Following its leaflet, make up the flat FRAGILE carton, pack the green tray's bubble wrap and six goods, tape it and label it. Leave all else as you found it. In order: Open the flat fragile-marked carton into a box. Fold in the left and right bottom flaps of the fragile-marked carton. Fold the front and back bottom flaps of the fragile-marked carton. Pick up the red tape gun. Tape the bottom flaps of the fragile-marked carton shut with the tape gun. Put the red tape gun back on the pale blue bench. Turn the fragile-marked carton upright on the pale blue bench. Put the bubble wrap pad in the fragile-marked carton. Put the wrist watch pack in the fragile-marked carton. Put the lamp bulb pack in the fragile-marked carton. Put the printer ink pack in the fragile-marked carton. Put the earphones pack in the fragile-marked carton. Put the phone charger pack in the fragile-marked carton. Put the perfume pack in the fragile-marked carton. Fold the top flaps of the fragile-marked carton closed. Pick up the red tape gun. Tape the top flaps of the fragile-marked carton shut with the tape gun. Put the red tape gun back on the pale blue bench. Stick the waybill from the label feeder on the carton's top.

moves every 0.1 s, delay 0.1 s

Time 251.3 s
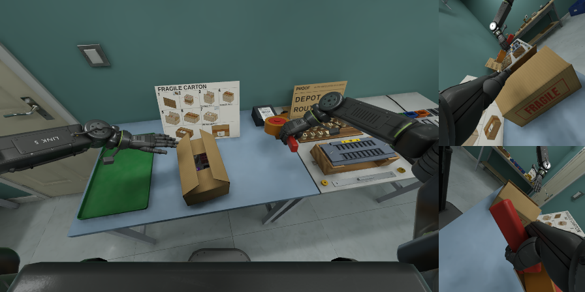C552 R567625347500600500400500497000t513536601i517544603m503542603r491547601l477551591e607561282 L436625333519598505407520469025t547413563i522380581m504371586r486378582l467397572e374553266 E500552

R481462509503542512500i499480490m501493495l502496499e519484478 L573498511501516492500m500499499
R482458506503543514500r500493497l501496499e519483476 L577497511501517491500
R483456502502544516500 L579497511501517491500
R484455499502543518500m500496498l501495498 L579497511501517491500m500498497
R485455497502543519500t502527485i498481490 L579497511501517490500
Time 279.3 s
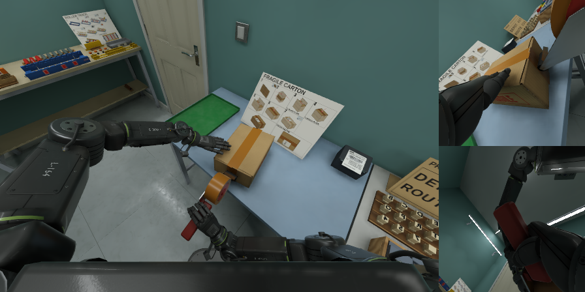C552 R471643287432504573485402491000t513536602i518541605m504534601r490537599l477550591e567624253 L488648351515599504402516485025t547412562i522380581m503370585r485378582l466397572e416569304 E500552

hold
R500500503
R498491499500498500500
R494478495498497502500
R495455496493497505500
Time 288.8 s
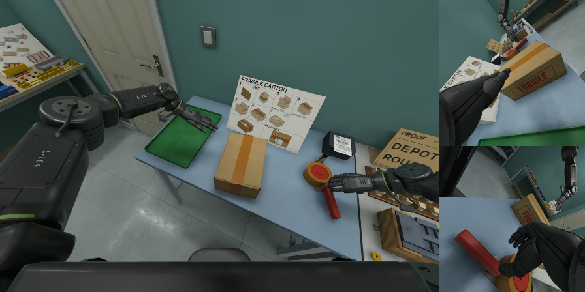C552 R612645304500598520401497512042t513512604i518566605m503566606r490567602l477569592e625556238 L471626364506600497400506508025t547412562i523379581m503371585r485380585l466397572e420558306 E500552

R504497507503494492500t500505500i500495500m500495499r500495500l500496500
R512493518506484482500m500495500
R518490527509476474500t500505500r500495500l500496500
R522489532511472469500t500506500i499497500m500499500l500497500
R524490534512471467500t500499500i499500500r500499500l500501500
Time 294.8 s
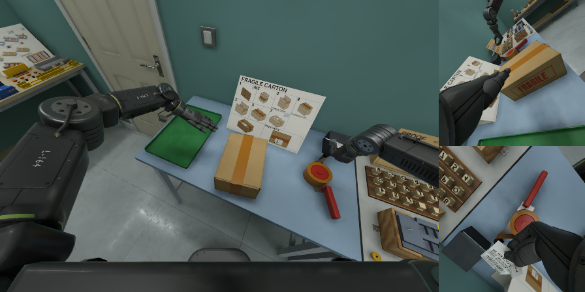C552 R617625339535548580483588455000t513535604i517543605m504542605r490539602l477540592e623562248 L471626364506600497400506508025t547412562i523379581m503371585r485380585l466397572e420558306 E500552

R410482485497496499500
R412482488497496499500e487517534
R417485491e484506544
R423487495498497500500e481490552
R423489498498497500500e475473562
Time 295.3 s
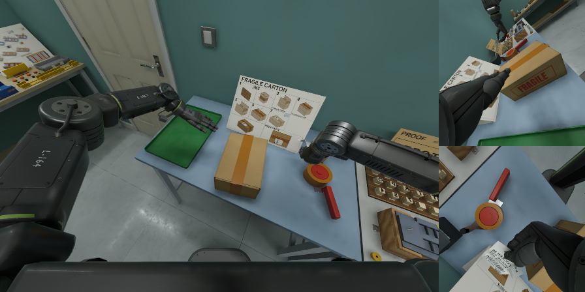C552 R582619335532551580486586451000t513535604i517543605m504542605r490539602l477540592e620566257 L471626364506600497400506508025t547412562i523379581m503371585r485380585l466397572e420558306 E500552

R420490500498496499500e464463571
R416490502497496498500e450459577
R413491504497496498500e438461576
R411492505497496498500e424458571
R409492506497496498500e413454563
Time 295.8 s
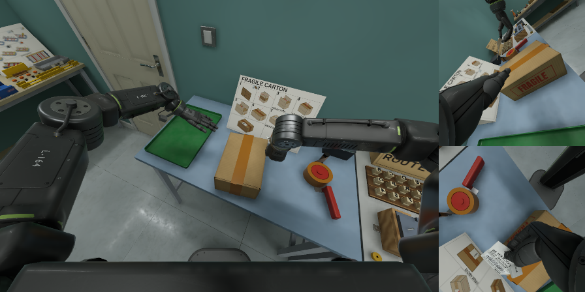C552 R549616336528553580489585448000t513535604i517543605m504542605r490539602l477540592e605554284 L472626364506600497400506508025t547412562i523379581m503371585r485380585l466397572e420558306 E500552

R409493506497496498500e405452552
R409492506497496499500e397453539
R424493504e411462524
R450495501499498500500e442476511
hold
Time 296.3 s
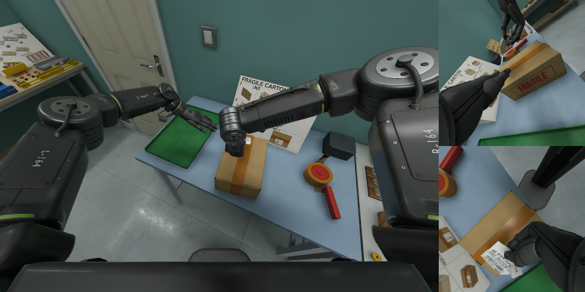C552 R516613339526555579494583444000t513535604i517543605m504542605r490539602l477540592e569536305 L472626364506600497400506508025t547412562i523379581m503371585r485380585l466397572e421558305 E500552

hold
Rt500515494
hold
hold
hold
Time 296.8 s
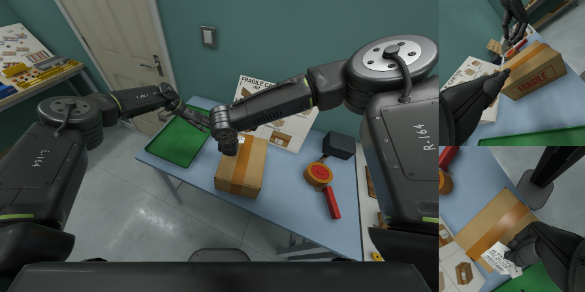C552 R511613339525556579494583444000t513534604i517543605m504542605r490539602l477540592e562533306 L472626364506600497400506508025t547412562i523379581m503371585r485380585l466397572e420558305 E500552

hold
R501499497
hold
hold
hold
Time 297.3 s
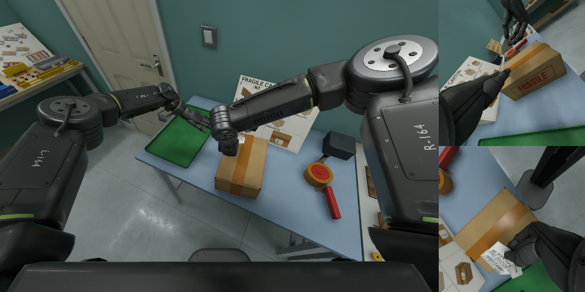C552 R512613338525556579494583444000t513534604i517543605m504542605r490539602l477540592e562533306 L472626364506600497400506508025t547412562i523379581m503371585r485380585l466397572e420558305 E500552

hold
R501512500
R502524501500499500500
R502534499
R501536497
R499535493
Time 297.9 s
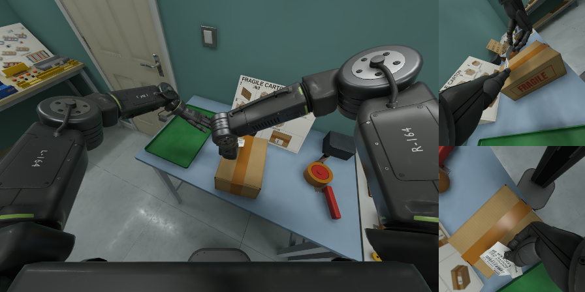C552 R512620339525556579494582444000t513534604i517543605m504542605r490539602l477540592e562537307 L472626364506600497400506508025t547412562i523379581m503371585r485380585l466397572e420558305 E500552

R498531490 L503499497
R497527489 L517502490501501499500
R497524489e500525502 L534505482501502498500
R498523489e500527502 L547508476501503497500
R499520490e499523502 L552510474501503497500
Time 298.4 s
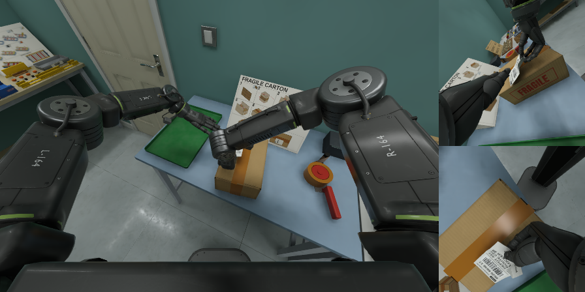C552 R511632336525556579495583444000t513534604i517543605m504542605r490539602l477540592e559545308 L478627361507600498401507509025t547412562i523379581m503371585r485380585l466397572e421558306 E500552

R500514493 L547514476501503497500
L539520479501503497500
L525527485501502498500
L515533491
L507535495
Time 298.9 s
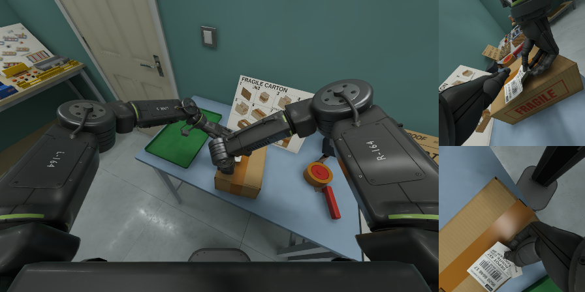C552 R510637334525556579495582444000t513534604i517543605m504542605r490539602l477540592e558552309 L493633354510599498401510513025t547412562i523379581m503371585r485380585l466397572e425561307 E500552

L503533497
L501529498
L500524498
L500516498
hold
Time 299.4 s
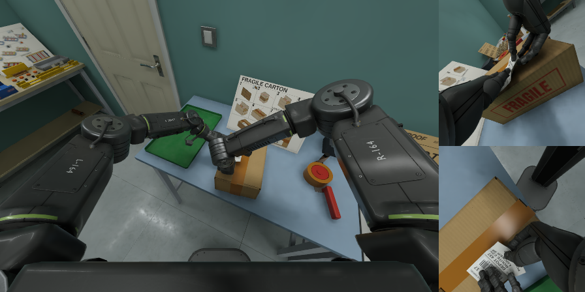C552 R510637334525556579494582444000t513534604i517543605m504542605r490539602l477540592e559552308 L495646353511599498401511513025t547412562i523379581m503371585r485380585l466397572e430570306 E500552

hold
Rt500515494r501497498
L500503499i500502502r500499498
Lt500500501m500503503
Li500502503
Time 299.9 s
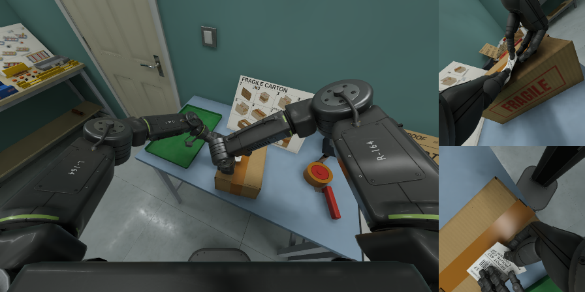C552 R511637334525556579495582444000t513534604i517543605m504542605r490539602l477540592e559552309 L495648353512599499402513513026t547412562i523378580m503369583r485378582l466397572e430572306 E500552

Rt500511496i500492497m500498499r500498499 Lm500504505
Rt500504499i500497499m500499500r500499500 Lt501501501m500503504r500500499
Rt500499500i500501500m500501500r500501500 Lt500501500m500504505r500500498
Ri500502500m500501500l500502500 Lt500500499i499503503m500505505r500500498
Rt500498500i500502500m500502500r500502500l500503500 Lt500500499m500505506r500499497
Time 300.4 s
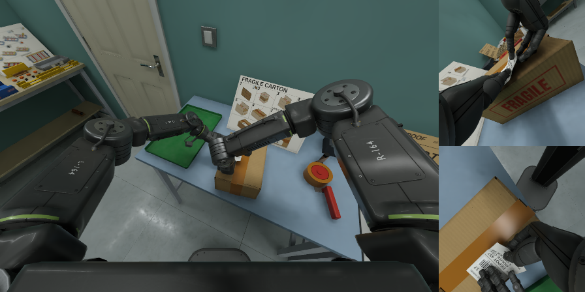C552 R511637334525556579495582444000t514533604i518544606m504543605r490540602l477540592e559552309 L495648354513599499402513513027t546413563i523378580m504369583r485378582l466397572e431572306 E500552

Rt500498500i500503500m500503500r500503500l500503500 Lm500506506r500499496
Rt500494500i500508500m500507500r500507500l499506500 Lr500498495
Rt499494500i500510499m500509500r500509500l499511500 Lm500506507r499498494
R500500498i499509499m500510500r500508500l500509500 Lt499499500i500503504m500505506r500501502
Ri500503500m499511501r500507500l500507500
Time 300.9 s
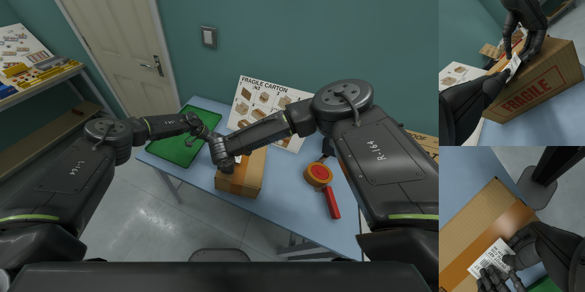C552 R510637334525556579494583444010t513527604i518553605m504547604r490549602l476550591e559551309 L495648353513599499402513513027t547413562i522379580m504369583r485376577l466397572e431572306 E500552

Rm499512501l501504500 Lt500500501i500504504m500507508r500503505
Rm499512501r499505500 Lr500501502
R499502495i500499500m499513502r499505501 Lm500508509r500501501
R497502488m499514502r499505501 Lt501500500i499504504r500501501
R494502480m499514503 Li499504504
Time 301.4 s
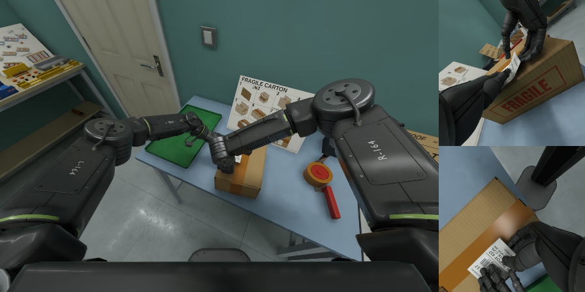C552 R510636334524556579494582444014t513526604i518554605m504549603r490552601l477555591e559551309 L495648354513599499402513513026t547413563i523380581m504370584r485378581l466397572e430573306 E500552

R491498471500500500500m499514503r500505501 Lt499500500i500503504r500501502
R489492463m499515503 L499501499m500508508
R485479452m499515503e483484501 L499495499500500504500r500501501
R483470446m499512503r500500501e473472500 L499489496500500505500m500509509r501500500
R487473457m500501501r500498500e478472500 L494490484
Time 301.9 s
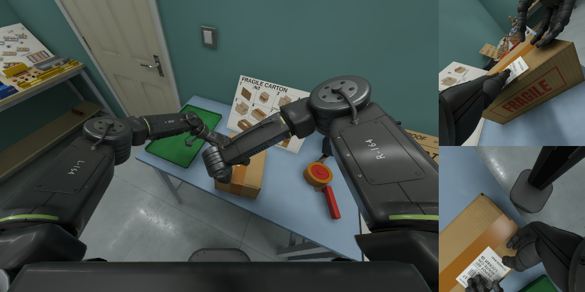C552 R507634323524556579494582443019t513525604i518554605m503561605r489557602l477555591e556550309 L495647353513599498402513513025t546413563i523380582m504371585r485379583l466397572e430572306 E500552

R493483473m501491499r500497499 L490495472i500501501r500499499
Rm501490499r500498499 L491506473i500498497
Rm501493499 L494514482i500497497m502504504
Rm500496499 L498515491m504503503
L500510495i500499499m504504505
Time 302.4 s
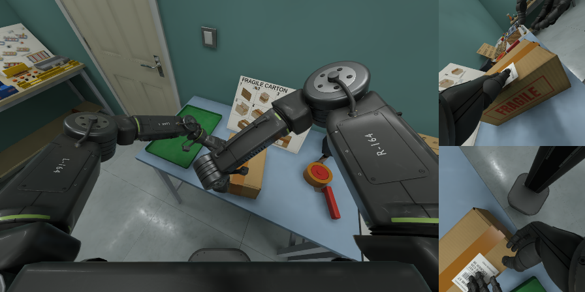C552 R504627312525556579494582444017t513525604i518554605m503555606r489554602l477555591e551544309 L493647347510600499401510512024t546413563i522380582m499372586r485378582l466397572e424568305 E500552

Rm500499500 L501499496i501500500m506506507
L501490494m507508509
L498489482i501501500r500501501
L493495471m507507507
L492505473i500501501m507505504
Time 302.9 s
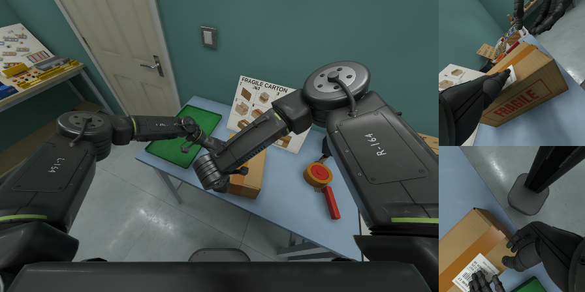C552 R503627312524556579494582444016t513525604i518554605m504554605r489554602l477555591e550544309 L491646343510600499401510512024t546413563i523379581m503374589r485378582l466397572e421567304 E500552

L494514482m505503503
R500500499 L497514491m504503503
L499508496m504504505
L497489502m504506507
L493471510
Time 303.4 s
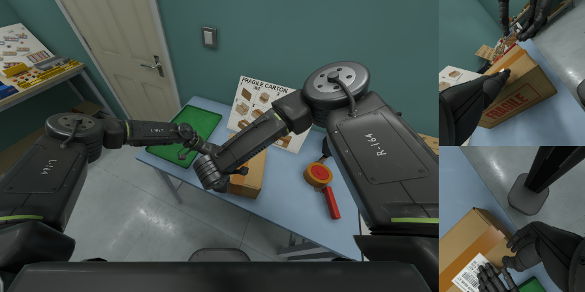C552 R504627312525556579494582444016t513525604i518554605m504554605r489554602l477555591e551544309 L490648338511599499401511512027t546413563i523379581m504369583r485377581l466397572e417567303 E500552

L484461524m504507507
L474459536m499500500
L467462544m496496496
L464465548m496496495
L463465549
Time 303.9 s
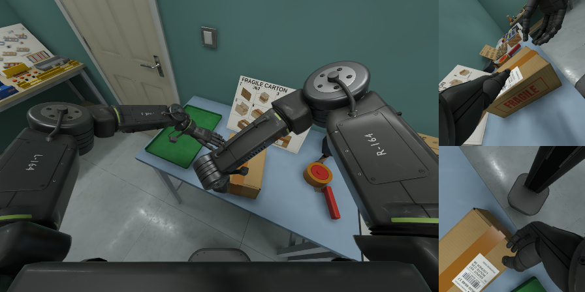C552 R504627312525556579494582444016t513525604i518554605m504554605r489554602l477555591e551544309 L481634350509600498401509513024t546413563i523380581m505373588r485378582l466397572e415560304 E500552

L465467546m499499498
L475475532
hold
hold
hold
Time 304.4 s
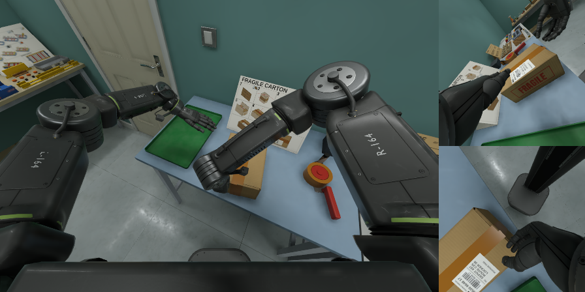C552 R504627312525556579494582444016t513525604i518554605m504554605r489554602l477555591e550544309 L470625364509600498401509513025t546413563i523380581m504372585r485378582l466397572e420559305 E500552

hold
hold
hold
L501499499
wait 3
R521484495492500504500t500494500i500506500m500506500r500506500l500506500e533484495
R541469491484500508500t500488500i500511500m500512500r500511500l500511500e565470486
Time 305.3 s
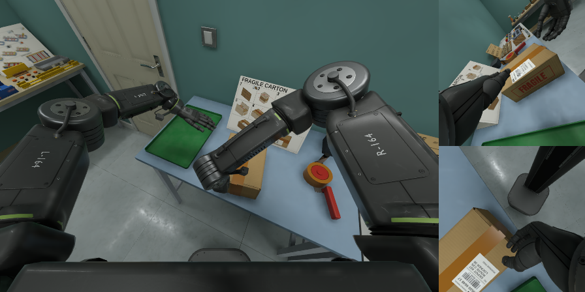C552 R504627312525556579494582444016t513525604i518554605m504554605r489554602l477555591e550544309 L470624365509600498401509513025t546413563i523380581m504372585r485378582l466397572e420559305 E500552

R558456489478501511500t500489500i500510500r500510500l500510500
R560454488477501512500i500506500l500507500
R545465490483501509500l500503500
hold
R508491496496500502500
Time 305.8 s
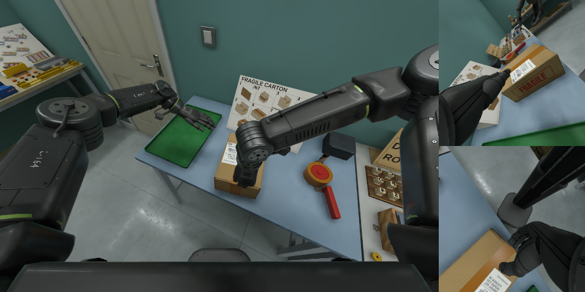C552 R522613308516577562484564425039t512513604i518565605m503565605r489566602l477568592e580532300 L470623365508600499401509513025t546413563i523380581m504372585r485378582l466397572e419558306 E500552

R501497498
hold
hold
hold
hold
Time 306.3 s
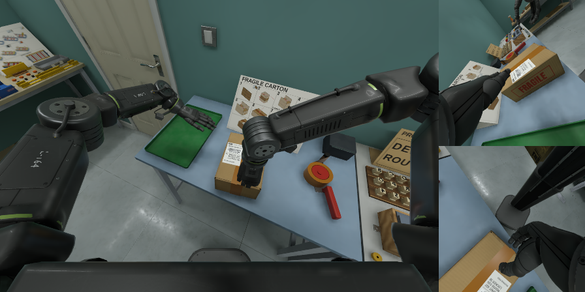C552 R524612308515579560484562423040t512513604i518565605m503565605r489566602l477568592e585531297 L470624365509600498401509513025t546413563i523380581m504372585r485378582l466397572e420559305 E500552

hold
hold
hold
hold
hold
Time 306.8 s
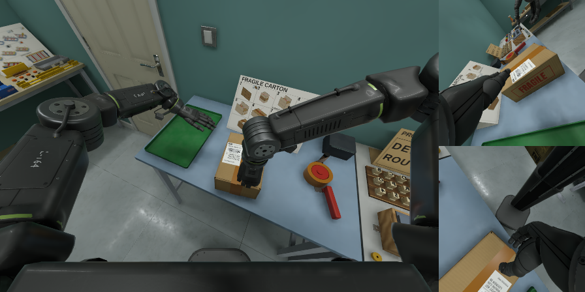C552 R524612308515579560484562423040t512513604i518565605m503565605r489566602l477568592e585531297 L470624365509600498401509513025t546413563i523380581m504372585r485378582l466397572e420559305 E500552

hold
hold
hold
hold
hold
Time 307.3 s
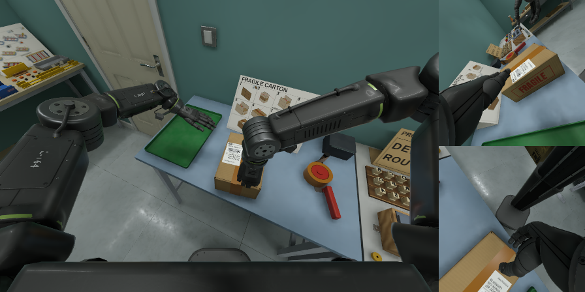C552 R524612308515579560484562423040t512513604i518565605m503565605r489566602l477568592e585531297 L470624365509600498401509513025t546413563i523380581m504372585r485378582l466397572e420559305 E500552

done
